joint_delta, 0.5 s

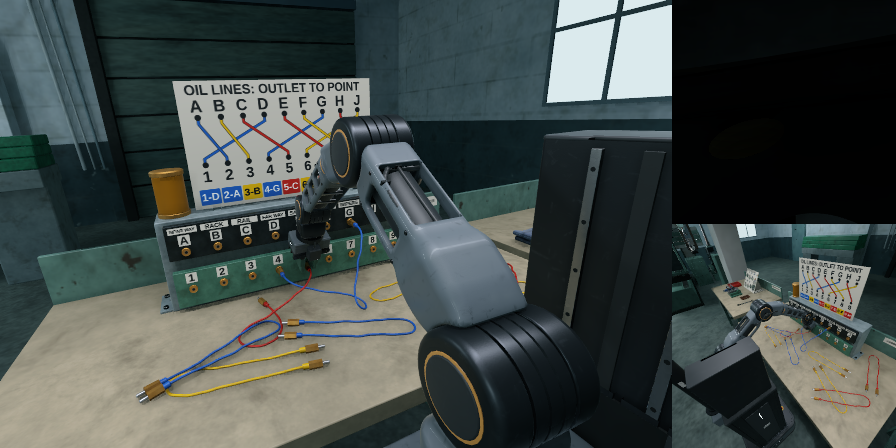R joints 93 47 76 3 31 -5, 31 -636 76, 0 -44 -90, -100 0 0, 22. Torso joints 499. Base. Camera 294 177 452, -38 -87 -30, -91 42 -5

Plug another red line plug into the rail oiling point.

R500472529503499495509
